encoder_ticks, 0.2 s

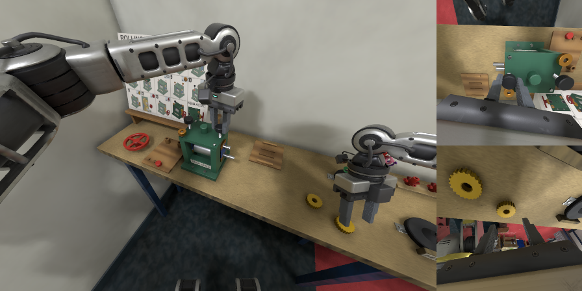R joints 91 77 -110 116 -82 98 33, 255 -358 896, -50 -5 -87, 11 -99 0, 55. L joints 98 8 -88 75 -83 95 -149, 476 -11 1026, 0 0 -100, 58 81 0, 28. Torso joints 414. Base. Camera 122 -1 1291, 72 -1 -70, -1 -100 0
3083,2923,801,3365,1118,3168,2420,55,3161,2142,1042,2897,1102,3125,352,28,414,0,0,2048

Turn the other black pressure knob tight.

3063,2909,781,3351,1102,3133,2416,55,3161,2142,1042,2897,1101,3124,346,18,415,0,0,2048
